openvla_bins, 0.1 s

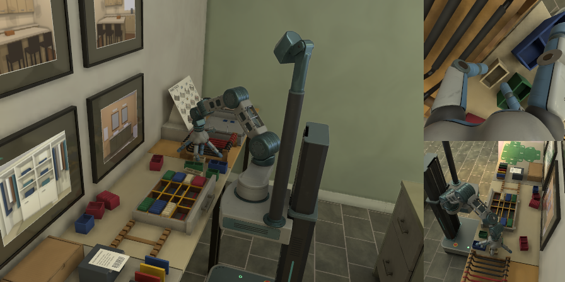R -70 82 2009, 1 90 45, -27 43 -86, 44, tips 0 -32 157, 124 0 138, 0 31 157, -124 0 138. Base. Camera 1749, 7 -91 -41

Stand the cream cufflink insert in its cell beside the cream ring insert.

128 130 129 128 128 128 71 128 128 128 128 128 128 128 128 128 128 128 128 128 128 128
